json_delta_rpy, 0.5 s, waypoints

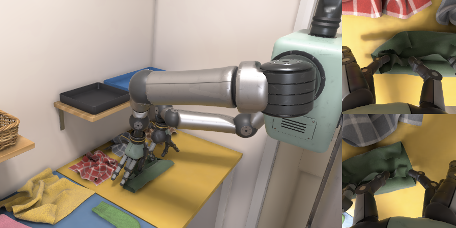R 587 -91 836, 5 0 -100, -25 -97 -1, 42, tips 0 -31 145, 23 102 129, 0 29 146, -23 99 132. L 592 69 839, 6 -1 -100, -3 -100 0, 42, tips 0 30 145, 23 -101 131, 0 -29 147, -23 -101 131. Base. Camera -24 854 1549, 47 -79 -41, -84 -54 8

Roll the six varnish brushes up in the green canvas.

{"right": {"position": {"x": 25.7, "y": 12.4, "z": 22.1}, "rotation": {"roll": -0.9, "pitch": -4.0, "yaw": 8.2}, "grip": 0.34, "thumb": {"thumb_x": 0.0, "thumb_y": 0.1, "thumb_z": 0.5}, "index": {"index_x": 0.0, "index_y": 0.1, "index_z": -0.1}, "middle": {"middle_x": 0.0, "middle_y": -0.3, "middle_z": 0.1}, "ring": {"ring_x": 0.0, "ring_y": 2.7, "ring_z": -2.9}}, "left": {"position": {"x": 16.1, "y": 11.7, "z": 21.6}, "rotation": {"roll": -0.3, "pitch": -5.1, "yaw": 1.0}, "grip": 0.34, "thumb": {"thumb_x": 0.0, "thumb_y": 0.4, "thumb_z": 0.1}, "index": {"index_x": 0.0, "index_y": -0.7, "index_z": -0.5}, "middle": {"middle_x": 0.0, "middle_y": -0.8, "middle_z": -0.7}, "ring": {"ring_x": 0.0, "ring_y": -2.3, "ring_z": -2.2}}, "base": {"forward": 0.1, "left": 0.1, "turn_left": 0.0}}
